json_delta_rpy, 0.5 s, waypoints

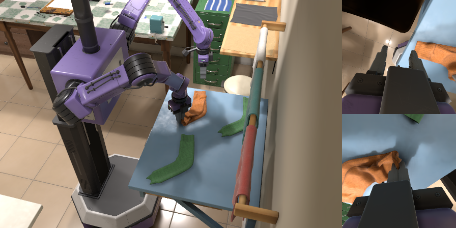R 380 71 796, 0 1 -100, -67 -74 -1, 5. L 430 357 862, 3 1 -100, 21 -98 0, 51. Base. Camera 648 -963 1865, -21 69 -70, 97 26 -3

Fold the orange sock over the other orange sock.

{"right": {"position": {"x": 2.9, "y": 3.9, "z": 6.4}, "rotation": {"roll": -0.6, "pitch": 0.2, "yaw": 0.1}, "grip": 0.03}, "left": {"position": {"x": 0.3, "y": 0.2, "z": -0.3}}}
